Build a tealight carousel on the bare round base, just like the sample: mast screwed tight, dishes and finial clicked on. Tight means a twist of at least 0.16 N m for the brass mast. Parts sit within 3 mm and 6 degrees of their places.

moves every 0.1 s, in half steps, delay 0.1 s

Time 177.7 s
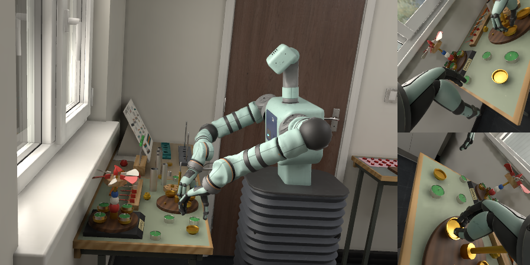C514 R502661630500600500435500424009t513529604i520550605m505550605e522615723 L509646564500600500593500463061t512498605i520424605m505424605e588563531

R502510502
R502514502
R502514502
R502512502
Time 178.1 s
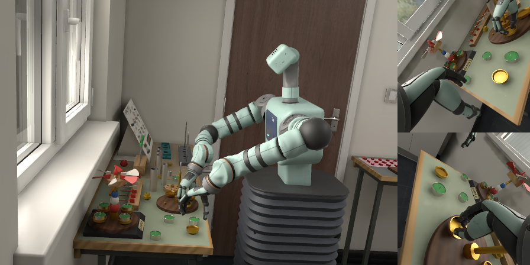C514 R502664630500600500435500424011t513527605i520551605m505551604e523617722 L509646564500600500593500463061t512498605i520424605m505424605e588563531

R502516502m500502501
R502522502i500501501
R500526502t500499500m500503502
Ri501502501m500504503
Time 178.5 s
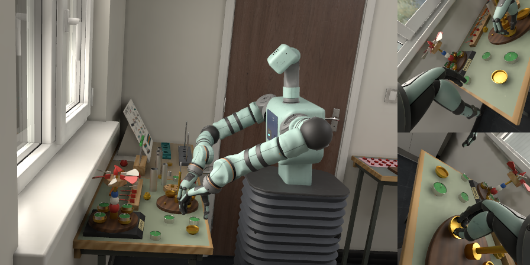C514 R502665630500600500435499424010t512527604i519550605m505549604e524617722 L510646564500600500593500463061t512498605i520424605m505424605e588563531

R498526502m500505503
Ri501503501m500506503
hold
R501524504i501504501m500507503 L498498502
R499508504m501508504 L497504517
R499490504t502499501i501505501 L496514535500502500500
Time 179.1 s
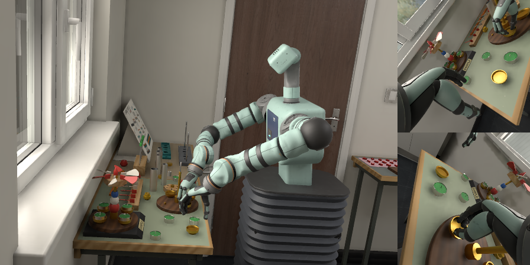C514 R502665630499600500435499424010t512527604i520550605m505549604e524618722 L510646564500600500593500463061t512498605i520424605m505424605e587563531

R498464502m500508504e486478502 L497522555500504500500
R500438502t500498500i501505500m500510502e480464503 L500528575500508500500
R503416508500502500500t499493500i500506500m500509499 L504536576500508502500
R502402514t499488499i499510499m500509497 L507542566500506502500
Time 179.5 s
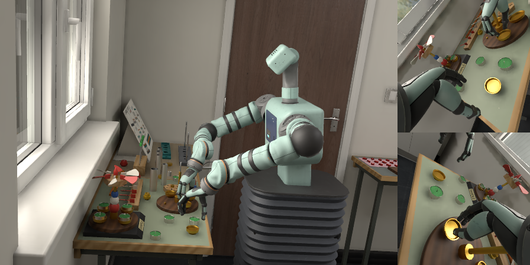C514 R501660630500600500435500424016t514526605i521554606m506556608e521613723 L508651573501600500592499461061t512498605i520424605m505424605e582569531

R499396520500504500500t500484500i499514500m500511498 L505536544500506500500
R497394529500506500500t500487500i500512500m500509499 L504528524
R494398537500506500500i500507500 L504514510
R491402546500506498500 L503502504
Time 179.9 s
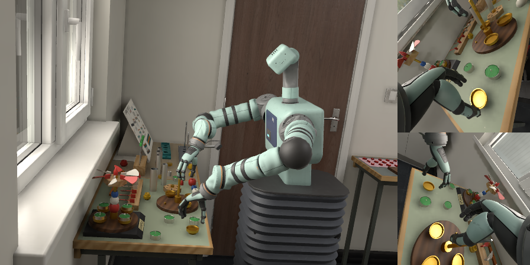C514 R501636634500600500433500426045t513511605i520569606m506569605e516601726 L509660585500600500590500457061t512498605i520424605m505424605e576579532

R491408556500506498500
R490414566500508500500
R488420575502508500500
R485428583502508500500
